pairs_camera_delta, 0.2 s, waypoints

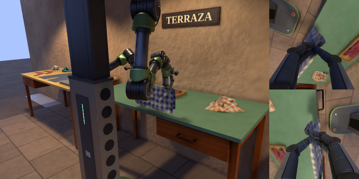R 228 -10 1306, 16 91 37, -70 37 -60, 0, tips 0 -7 146, 12 4 147, -12 4 147. L 22 -58 1505, 16 91 37, 31 -40 86, 0, tips 0 5 145, 12 -5 147, -12 -5 147. Base. Camera 1355, -4 -96 -26

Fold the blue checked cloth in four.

R: position x=+37 y=-11 z=+36 rotation rx=+0.0 ry=+0.0 rz=-0.1 grip=+1 thumb thumb_x=+0 thumb_y=+21 thumb_z=-11 index index_x=+0 index_y=-14 index_z=-7 middle middle_x=+0 middle_y=-16 middle_z=-8 | L: position x=+37 y=-11 z=+37 rotation rx=+0.2 ry=+0.0 rz=-0.1 thumb thumb_x=+0 thumb_y=-19 thumb_z=-10 index index_x=+0 index_y=+16 index_z=-8 middle middle_x=+0 middle_y=+15 middle_z=-7 | base forward=+0 left=+0 turn_left=+0.0
